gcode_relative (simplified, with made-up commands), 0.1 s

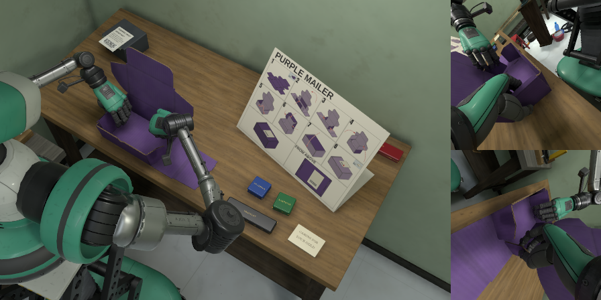R 479 -91 864, 49 -8 -87, -5 99 -12, 0, tips 20 41 123, 28 53 123, 5 51 125, -12 49 120, -28 54 109. L 472 115 827, 0 -1 -100, 32 95 -1, 19, tips 15 -32 124, 21 -67 126, 4 -64 126, -13 -61 122, -28 -62 109. Base. Camera -241 -602 2103, 50 22 -84, 41 -91 0

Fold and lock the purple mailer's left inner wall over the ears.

T1 G91 G1 X-0.4 Y0.8 Z-0.3 A0.2 B-0.3 C-0.2 S0.0
T2 G91 G1 X0.0 Y0.0 Z0.0 A0.0 B0.0 C0.0 S16.5
